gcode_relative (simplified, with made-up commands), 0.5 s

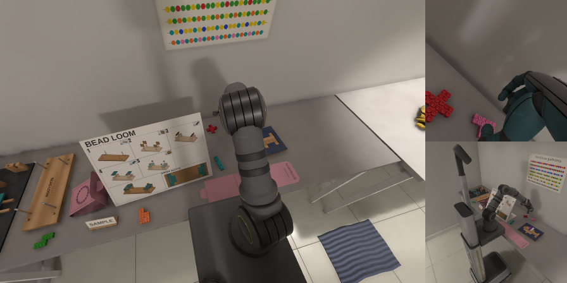R 584 -59 98, -1 0 -100, 100 -4 -1, 25, tips 13 13 91, 13 66 91, 5 36 62. Base. Camera 10 141 724, 56 -14 -81, -25 -97 0

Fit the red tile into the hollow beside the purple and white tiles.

G91 G1 X1.9 Y39.7 Z-28.5 A-0.6 B-0.2 C36.9 S25.0
